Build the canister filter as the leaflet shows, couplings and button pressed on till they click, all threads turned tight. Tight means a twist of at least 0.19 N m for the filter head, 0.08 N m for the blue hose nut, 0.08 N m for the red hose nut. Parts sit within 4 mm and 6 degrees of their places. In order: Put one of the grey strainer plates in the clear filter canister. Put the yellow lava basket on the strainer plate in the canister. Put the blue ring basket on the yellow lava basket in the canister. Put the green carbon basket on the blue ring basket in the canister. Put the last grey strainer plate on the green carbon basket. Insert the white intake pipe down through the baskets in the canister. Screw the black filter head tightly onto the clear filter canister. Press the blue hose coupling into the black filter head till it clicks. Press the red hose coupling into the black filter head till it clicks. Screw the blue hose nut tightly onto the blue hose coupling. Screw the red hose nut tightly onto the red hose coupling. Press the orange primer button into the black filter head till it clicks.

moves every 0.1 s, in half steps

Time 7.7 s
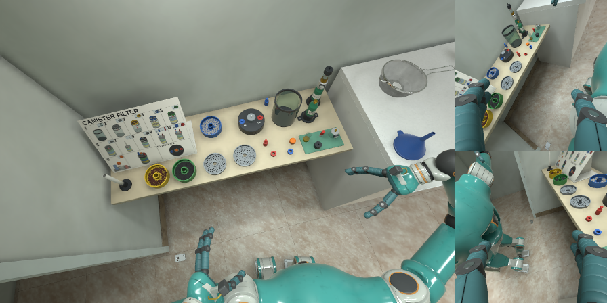C568 R590683280424562482492519598126t500425646i512574647m488574647e674700255 L483661236535567565557540429126t500575645i512426647m488426647e414678183

hold
R500496500 L500496500
R500486500e501484497 L499488498e501488493
R499472498e501468493 L499474498e503476486
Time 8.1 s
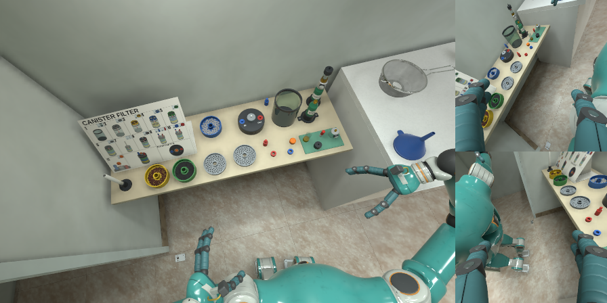C568 R590681280424562482492518598126t500425646i512574647m488574647e674699255 L483659236535567566558540429126t500575645i512426647m488426647e414676183

R499460498502500499500e501456493 L501462497502500499500e502464484
R500452500e500450494 L501454497e502454488
R500444500e498444494 L501444497e501444491
R499442498e498444494 L499442498e501442491
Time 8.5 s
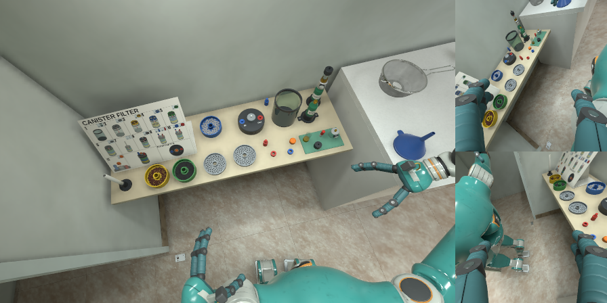C568 R590670280424562483492518598126t500425646i512574647m488574647e674687254 L483648235535566566558540429126t500575645i512426647m488426647e415666181

R501450497503500501500e499448492 L499450498e503450486
R501458497e499458492 L500460500e501458482
R500460500e497456493 L501460497503500501500e501458482
R500456500e497452493 L501456497e502456478
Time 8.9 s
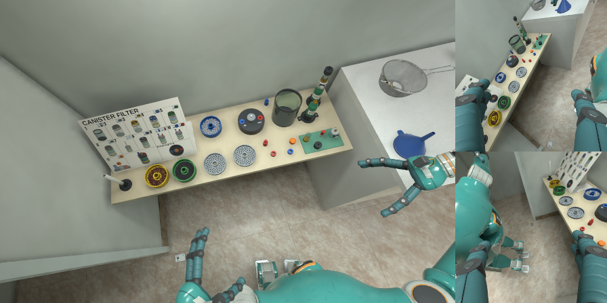C568 R590660279423562483492517598126t500425646i512574647m488574647e674677253 L483638235535566567557541429126t500575645i512426647m488426647e415656177

R499460498e496454491 L499460498e502456478
R499456498e496452491 L501458497e501454476
R500458500e496454489 L501460497502500499500e502454473
R502460499502500499500e495454487 L499460498e503454469
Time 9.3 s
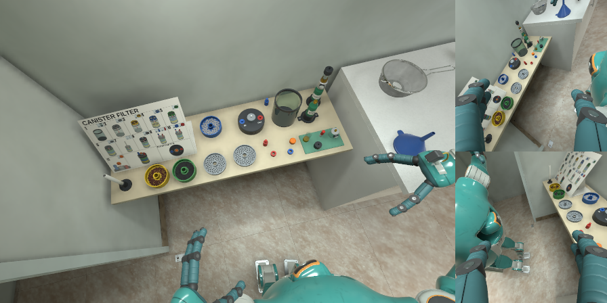C568 R590650279423562483492516598126t500425646i512574647m488574647e673667251 L483629234535565567557542429126t500575645i512426647m488426647e416646172

R499460498e494454485 L499458498e504450466
R499462498e491454484 L500460500e505446464
R500464500e489456483 L501462502e504442462
R500470504497500499500e486460482 L501468504497500499500e504440457
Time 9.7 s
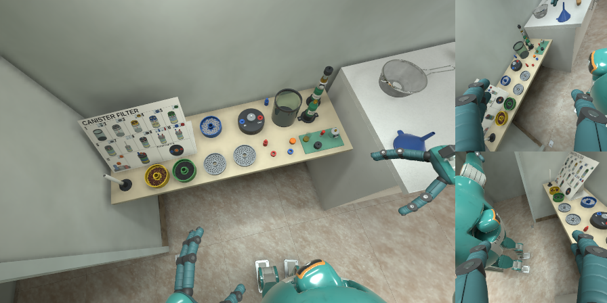C568 R590642279424562484492516598126t500425646i512574647m488574647e671657247 L483620234535566567557542429126t500575645i512426647m488426647e416634165

R500486506e486470482 L500480506e504446457
R499502507496500500500e489490489 L500496511496500500500e506464472
R500508506 L499502509
hold
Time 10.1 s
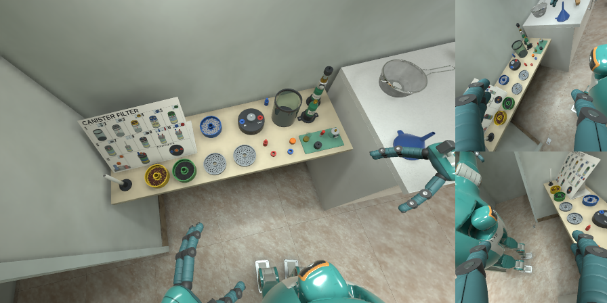C568 R590643280424562481492519598126t500425646i512574647m488574647e669654245 L483620237535568565557539428126t500575645i512426647m488426647e417625159

R500492500
hold
hold
hold
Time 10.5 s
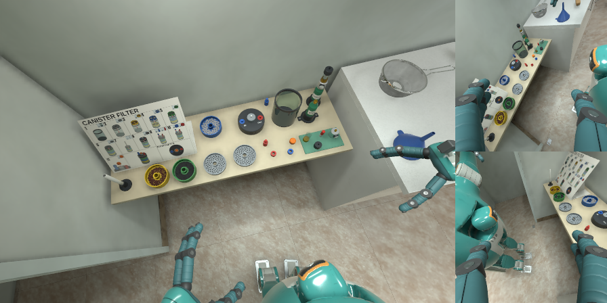C568 R590642280424562482492519598126t500425646i512574647m488574647e669654245 L483619236535567565557539428126t500575645i512426647m488426647e417626159

R498498494502498495500
R497498486508494488500e503474501
R496500480513490480500e504456499
R498502475517486472500e504444499
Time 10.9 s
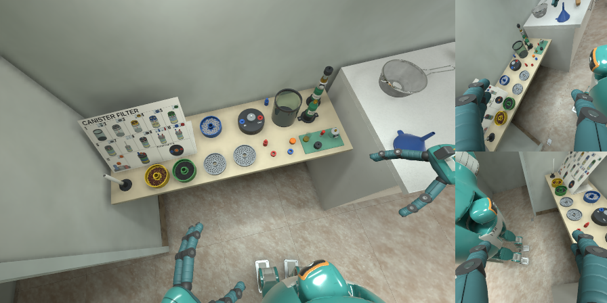C568 R590642277432571482488513598126t500425646i512574647m488574647e669649245 L483619236535567565557540428126t500575645i512426647m488426647e417626159

R505502470521484466500e504432494
R513506469521484461500e504428490
R523502467521484457500e505420481
R534504467519484456500e507420474
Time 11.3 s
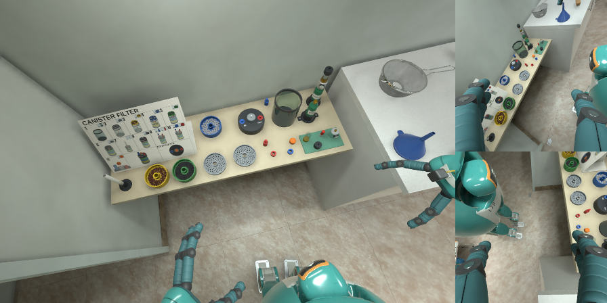C568 R594644271459590488478503598126t500425646i512574647m488574647e670633243 L483619236535567565557540428126t500575645i512426647m488426647e417626159

R541502468518486458500e508424467
R546502471517488461500e510434461
R551498471514490464500e508442460
R549498472509492468500e511454459
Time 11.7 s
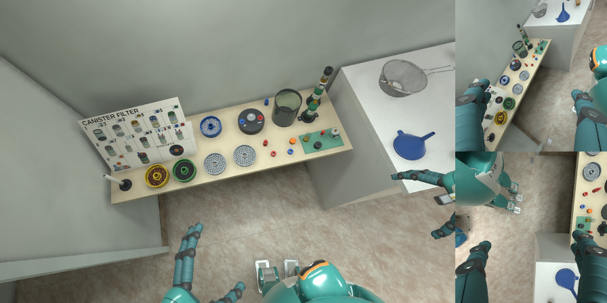C568 R605644264486599496470499595126t500425646i512574647m488574647e672619235 L483619236535567565557540428126t500575645i512426647m488426647e417626159

R542498477507496475500e507464465
R536498481505496481500e508476471
R526496485503498486500e504482479
R514498492501498493500e502490488
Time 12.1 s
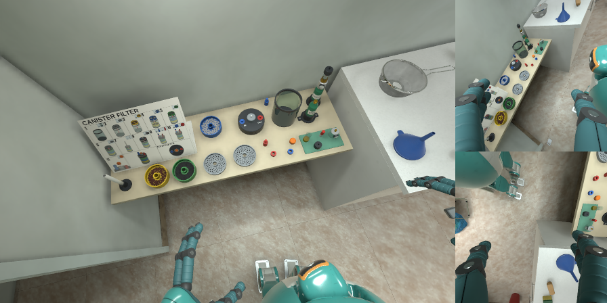C568 R612644261499600500468500595126t500425646i512574647m488574647e674613228 L483619236535567565557540428126t500575645i512426647m488426647e417626159

R505498496501500497500
R500500500
R500498500
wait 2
B505498503
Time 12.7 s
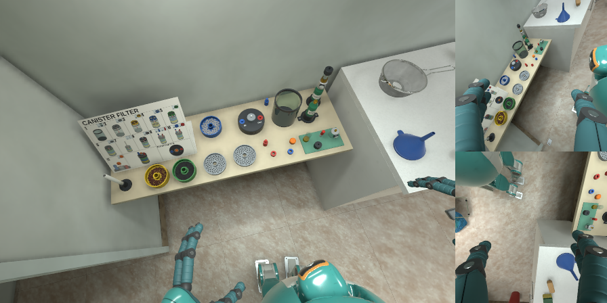C568 R613644260500600500468500595126t500425646i512574647m488574647e674612228 L483619236535567565557540428126t500575645i512426647m488426647e417626159

B514495507
B524491512
B534488516
B543485521
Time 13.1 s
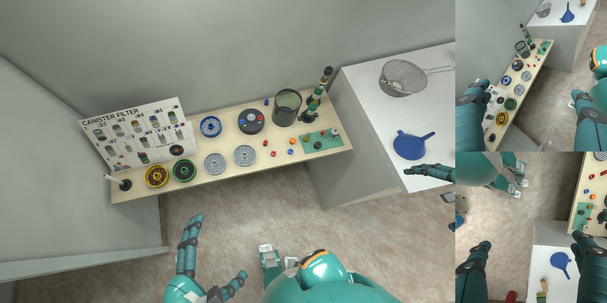C568 R613644271500600500465500594126t500425646i512574647m488574647e676613241 L484619243533567567560540430126t500575645i512426647m488426647e421626164

B550482525
B555480528
B559479529
B562479531
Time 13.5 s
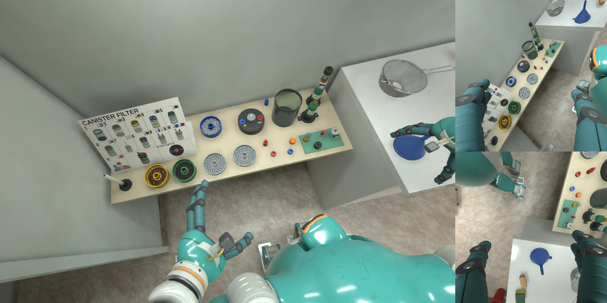C568 R613644300500600500457500590126t500425646i512574647m488574647e678612275 L487619261527567569565540435126t500575645i512426647m488426647e431626178

B564478532
B564478532
B561479530
B557480529
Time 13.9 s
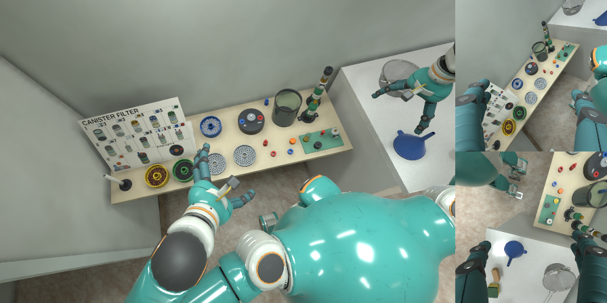C568 R610644334500600500449500586126t500425646i512574647m488574647e677612315 L488619284521567571571540442126t500575645i512426647m488426647e440626194

B552482526
B546484523
B538486519
B530489515
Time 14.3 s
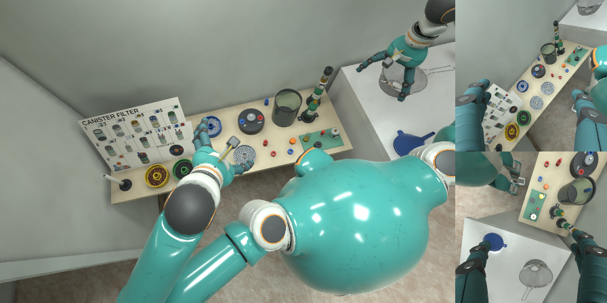C568 R605644359500600500443500582126t500425646i512574647m488574647e673612344 L487619300516567572575540447126t500575645i512426647m488426647e446626207

B520493510
B510496505
hold
hold
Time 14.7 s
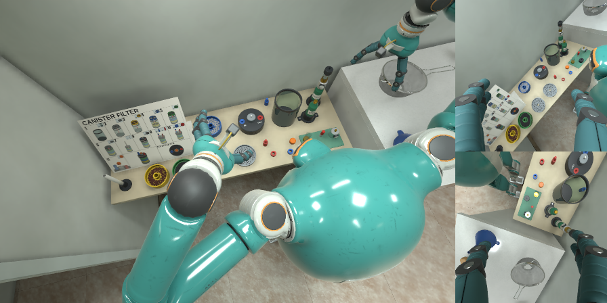C568 R604644366500600500441500581126t500425646i512574647m488574647e672612352 L487619304514567573576540449126t500575645i512426647m488426647e447626211

L501500497
hold
hold
hold
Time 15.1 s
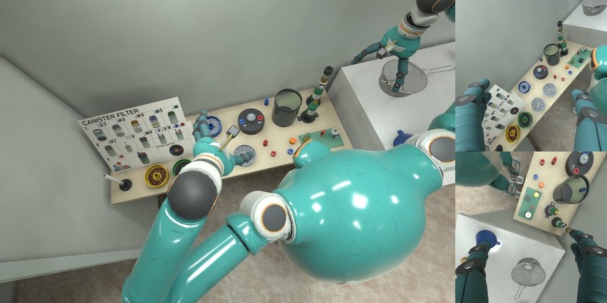C568 R604644365500600500441500581126t500425646i512574647m488574647e672613352 L487619304514567573576540449126t500575645i512426647m488426647e447626211

hold
hold
L494502502498498501500
L476510510494492502500
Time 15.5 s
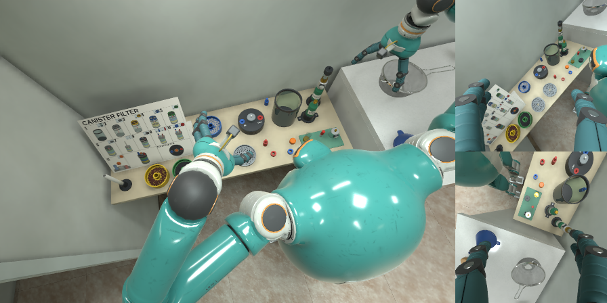C568 R604644365500600500441500581126t500425646i512574647m488574647e672612352 L487619304514568572576540449126t500575645i512426647m488426647e447626211

L446520522484482504500
L412534529475470508500e487476527
L383550532468460511500e483474537
L367560528462452513500e482474540
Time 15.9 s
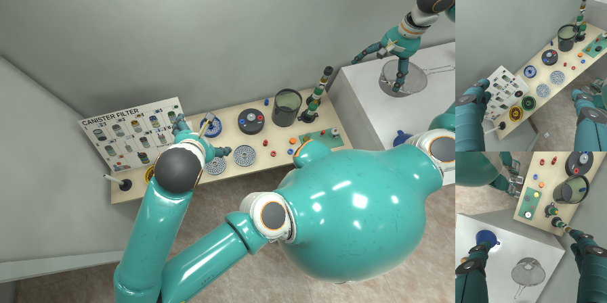C568 R604644365500600500441500581126t500425646i512574647m488574647e672612352 L469627309497579561584535459126t500575645i512426647m488426647e445621216

L362566517461448516500e483476543
L372566504463452519500e482482542
L392556494467458520500e484488536
L421540491476468514500
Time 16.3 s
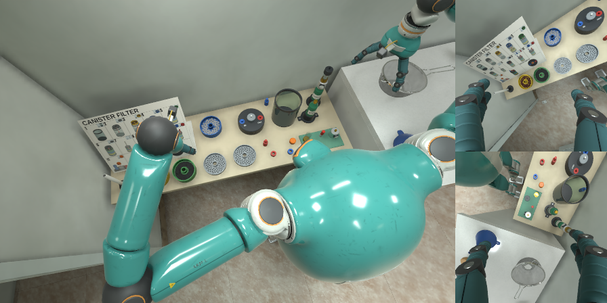C568 R604644365500600500441500581126t500425646i512574647m488574647e672612352 L441641310470590532591537479126t500575645i512426647m488426647e441617224

L457524494486482508500
L483508496494494507500
hold
hold
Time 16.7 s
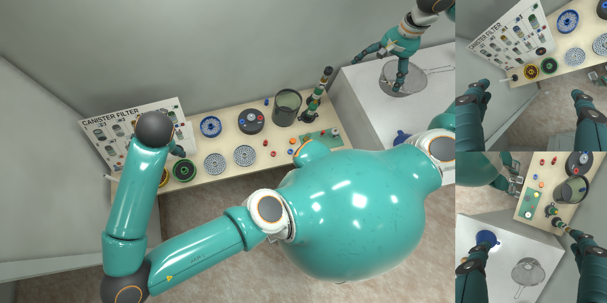C568 R604644365500600500441500581126t500425646i512574647m488574647e672613352 L435644308464591523590540484126t500575645i512426647m488426647e441617226

hold
L517508515499498496500t500495500i500505500m500505500
L535518529498498494500t500488500i500512500m500512500
L552528544497498493500t500488500i500512500m500512500
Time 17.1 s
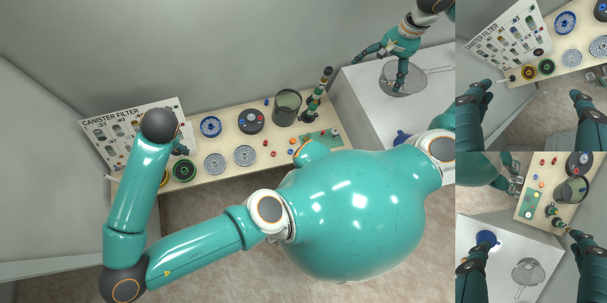C568 R604644365500600500441500581126t500425646i512574647m488574647e672613352 L439646311466592522591538484121t500570646i512432647m488432647e439617230

L564536552496498491500t500490500i500511500m500511500
L569546554496496489500t500493500i500511500m500511500
L571552553496496489500t500495500i500511500m500511500
L571560549494496490500t500495500i500511500m500511500e486504590
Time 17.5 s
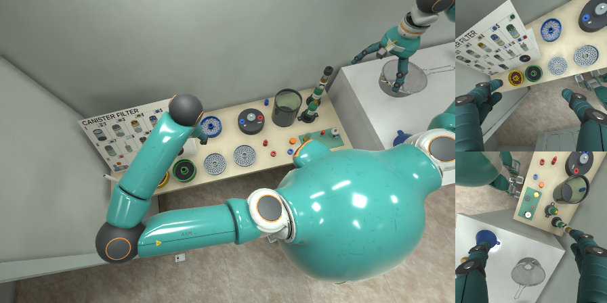C568 R604644365500600500441500581126t500425646i512574647m488574647e672613352 L453656323473595518594530486096t500559646i512446647m488446647e433617249

L569568543494496490500t500494500i500511500m500511500e491508584
L567572538496496489500t500493500i500511500m500511500
L562582531495498487500t500492500i500510500m500510500
L558580526495498487500t500491500i500505500m500505500
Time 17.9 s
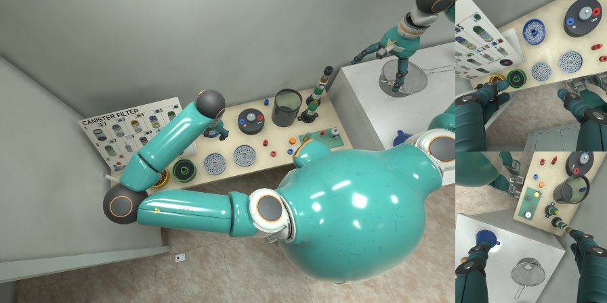C568 R604644365500600500441500581126t500425646i512574647m488574647e672613352 L468672331480597513597521487076t500551646i512458647m488458647e431621266

L556588521495496487500t500491500i500504500m500504500
L552590518496496489500t500491500
L548592513496496489500t500501500i500503500m500503500
L548594511496496489500t500497499i500505499m500505499
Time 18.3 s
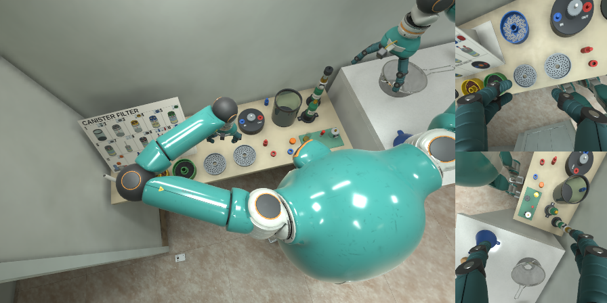C568 R604644365500600500441500581126t500425646i512574647m488574647e672613352 L480691335489599508599512489063t500542646i512462647m488462647e431629280

L549594510494496490500t500500499i500501500m500501500
L549594510494496490500t500495499i500502499m500502499e512552551
L548592511496498489500t500497500i500498500m500498500
L543588511496498489500i500498500m500498500
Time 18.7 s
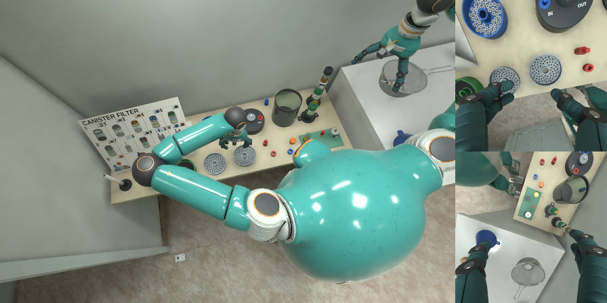C568 R604644365500600500441500581126t500425646i512574647m488574647e672612352 L491712338496600504600504492058t500540645i512464646m488464646e434641291

L541582510494496490500
L532562509497496493500
R500500500 L523542504498498494500
L512522502
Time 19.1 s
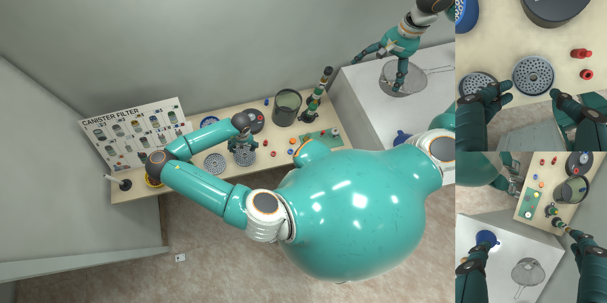C568 R604644365500600500441500581126t500425646i512574647m488574647e672612352 L498726339502600500600498494059t500539645i512463646m488463646e437652297

hold
hold
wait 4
Lt500496501i500501501m500501501
Lt500478504i500508505m500508505
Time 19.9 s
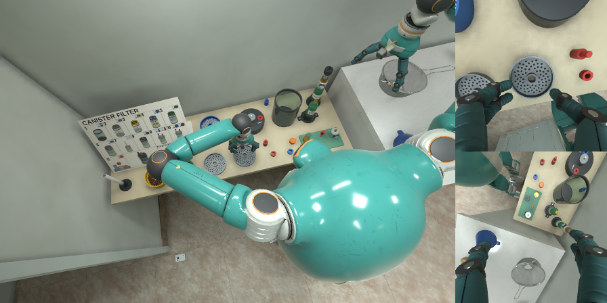C568 R604644365500600500441500581126t500425646i512574647m488574647e672612352 L499727339503600500600497494059t500538646i512462647m488462647e437652297

Lt500456502i500518508m500518508
Lt500438492i500525508m500525508
Lt500442483i500520504m500520504
Li500513501m500513501
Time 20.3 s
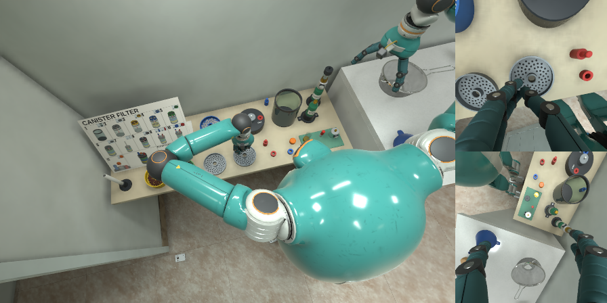C568 R604644365500600500441500581126t500425646i512574647m488574647e672612352 L499727339503600500600497494000t500483645i512479657m488479657e437652297

Lt500476484i500506500m500506500
Lt500481487i500507499m500507499
Lt500482487i500508499m500508499
Lt500504502
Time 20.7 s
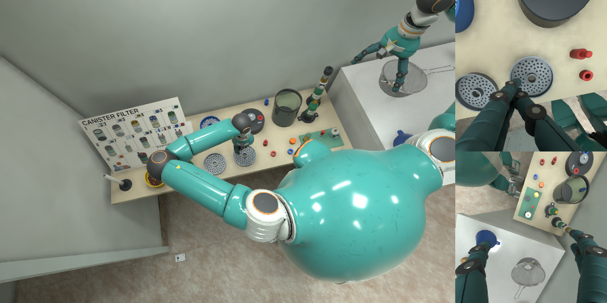C568 R604644365500600500441500581126t500425646i512574647m488574647e672612352 L499727339503600500600497494000t500477642i512475657m488475657e437652297

hold
Lt500504502
Lt500505502
Lt500506503
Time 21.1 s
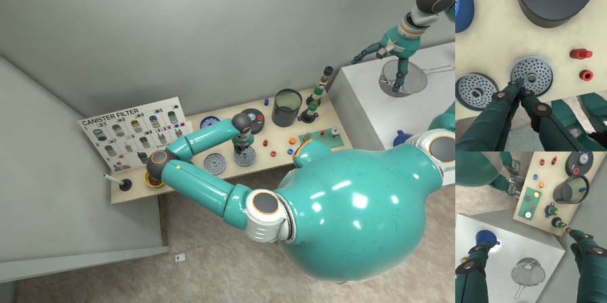C568 R604644365500600500441500581126t500425646i512574647m488574647e672612352 L499727339503600500600497494000t500485646i512480657m488480657e437652297

Lt500507503
Lt500508503
Lt500507503
Lt500508503
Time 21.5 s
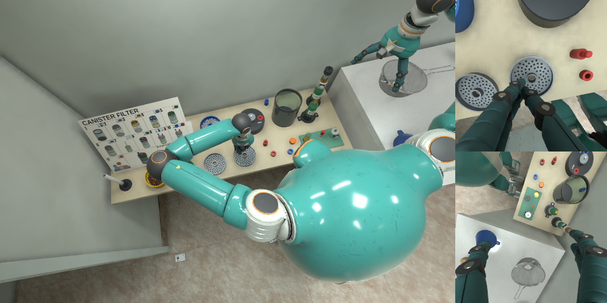C568 R604644365500600500441500581126t500425646i512574647m488574647e672612352 L499727339503600500600497494000t500490649i512483657m488483657e437652297

Lt500508503
Lt500508503
Lt500508503
Lt500508502
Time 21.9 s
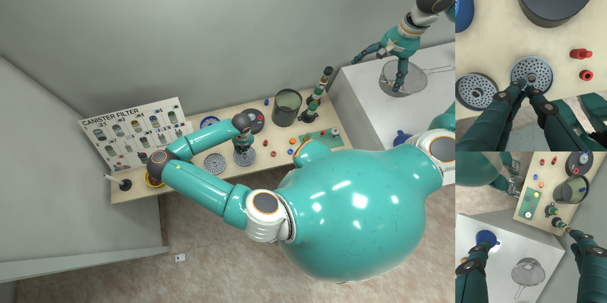C568 R604644365500600500441500581126t500425646i512574647m488574647e672612352 L499727339503600500600497494000t500499652i512484656m488484656e437652297

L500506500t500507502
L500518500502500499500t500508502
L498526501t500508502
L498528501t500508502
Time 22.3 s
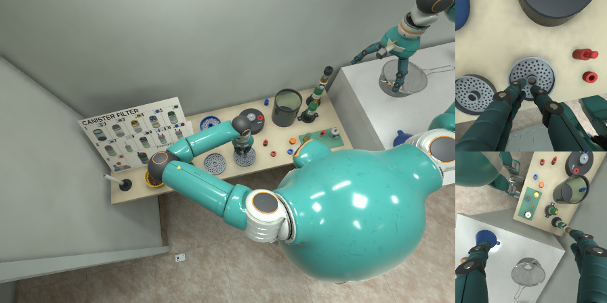C568 R604644365500600500441500581126t500425646i512574647m488574647e672612352 L498731339503600501600497494008t500508654i512484656m488484656e437654297

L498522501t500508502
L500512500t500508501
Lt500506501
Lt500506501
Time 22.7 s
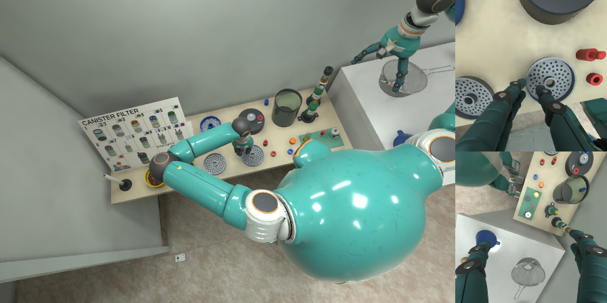C568 R604644365500600500441500581126t500425646i512574647m488574647e672612352 L498734339503600501600497494017t500517656i512484656m488484656e437656297

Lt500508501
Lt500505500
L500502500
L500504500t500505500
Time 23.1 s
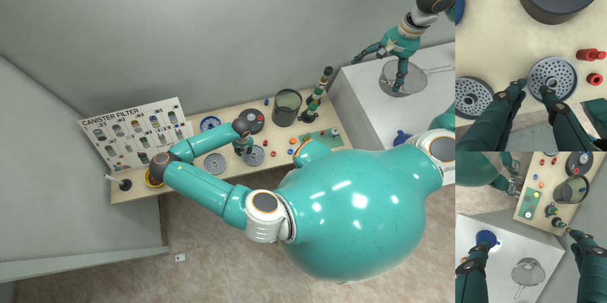C568 R604644365500600500441500581126t500425646i512574647m488574647e672612352 L498734339503600501600497494022t500523656i512484656m488484656e437656297

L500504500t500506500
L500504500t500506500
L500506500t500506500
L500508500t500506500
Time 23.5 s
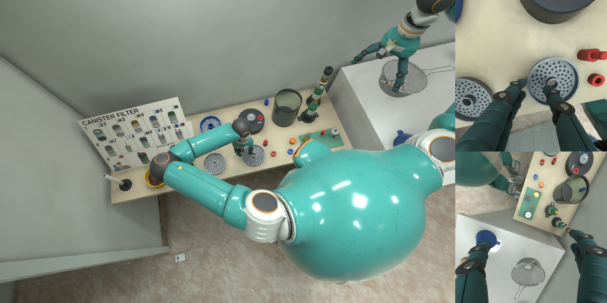C568 R604644365500600500441500581126t500425646i512574647m488574647e672612352 L499735339503600501600497494029t500530656i512484656m488484656e437657297

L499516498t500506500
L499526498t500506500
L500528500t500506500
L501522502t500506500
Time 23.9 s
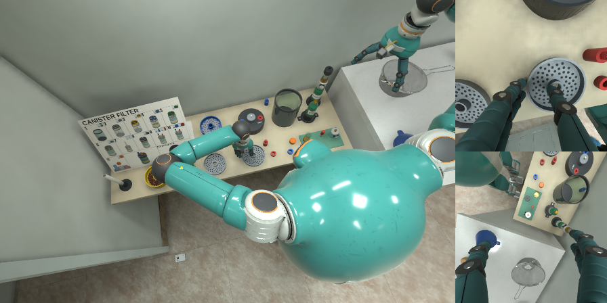C568 R604644365500600500441500581126t500425646i512574647m488574647e672612352 L498739339503600501600497494035t500536656i512484656m488484656e438659297

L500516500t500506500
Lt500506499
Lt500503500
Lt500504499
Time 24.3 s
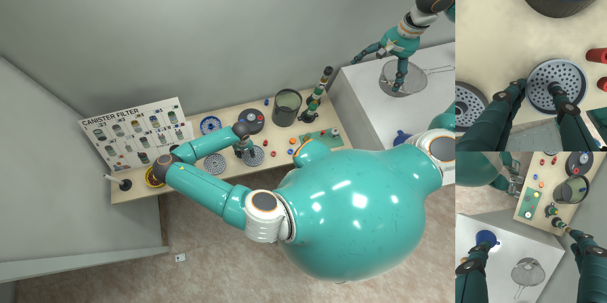C568 R604644365500600500441500581126t500425646i512574647m488574647e672613352 L498741339503600501600497494043t500544656i512483656m488484656e438661297

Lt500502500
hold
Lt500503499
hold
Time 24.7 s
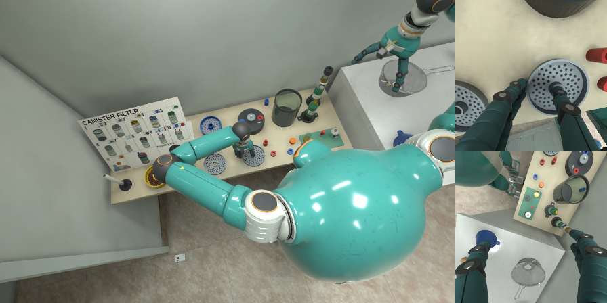C568 R604644365500600500441500581126t500425646i512574647m488574647e672612352 L498741339503600501600497494045t500546655i512484656m488484656e438661297

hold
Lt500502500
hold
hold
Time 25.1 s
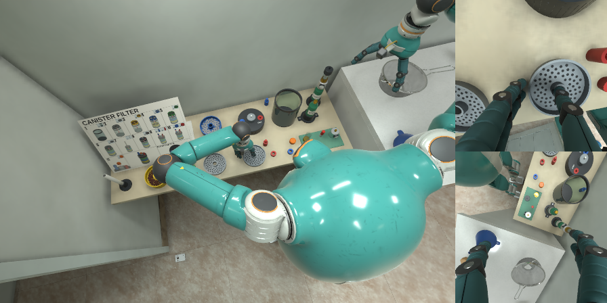C568 R604644365500600500441500581126t500425646i512574647m488574647e672612352 L498741339503600501600497494048t500549655i512484656m488484656e438661297

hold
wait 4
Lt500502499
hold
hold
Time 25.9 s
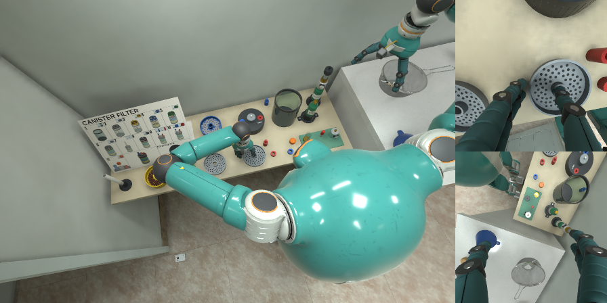C568 R604644365500600500441500581126t500425646i512574647m488574647e672612352 L498741339503600501600497494049t500550655i512484656m488484656e438661297

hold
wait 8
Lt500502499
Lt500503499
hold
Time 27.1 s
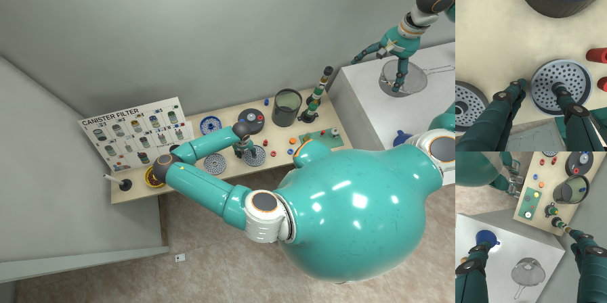C568 R604644365500600500441500581126t500425646i512574647m488574647e672612352 L498741339503600501600497494051t500551654i512484656m488484656e438661297

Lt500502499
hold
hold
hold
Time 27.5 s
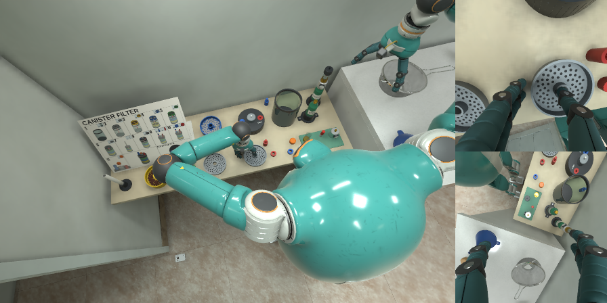C568 R604644365500600500441500581126t500425646i512574647m488574647e672612352 L498741339503600501600497494052t500553653i512484656m488484656e438661297

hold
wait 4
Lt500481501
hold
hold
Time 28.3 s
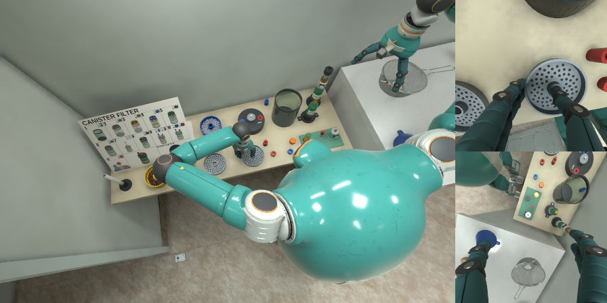C568 R604644365500600500441500581126t500425646i512574647m488574647e672612352 L498741339503600501600497494041t500541654i512483657m488483657e438661297

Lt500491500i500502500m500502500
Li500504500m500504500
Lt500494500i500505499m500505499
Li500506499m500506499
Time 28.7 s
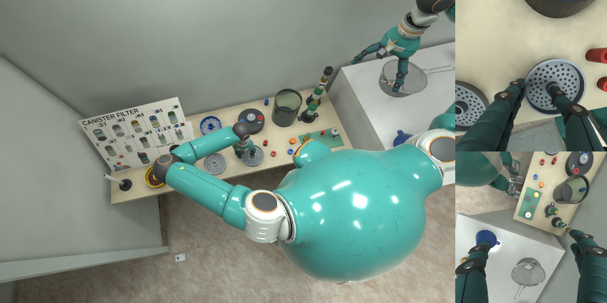C568 R604644365500600500441500581126t500425646i512574647m488574647e672612352 L498741339503600501600497494040t500539654i512482657m488482657e438661297

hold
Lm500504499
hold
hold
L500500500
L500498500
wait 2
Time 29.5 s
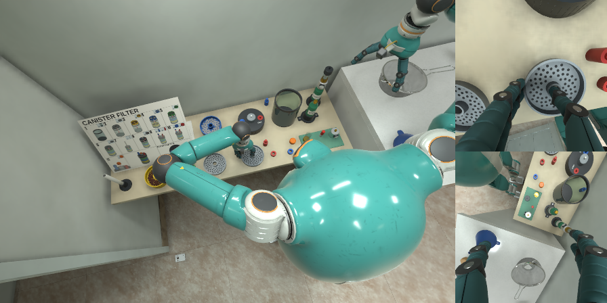C568 R604644365500600500441500581126t500425646i512574647m488574647e672612352 L498741339503600501600497494040t500539654i512482657m488482657e438660297

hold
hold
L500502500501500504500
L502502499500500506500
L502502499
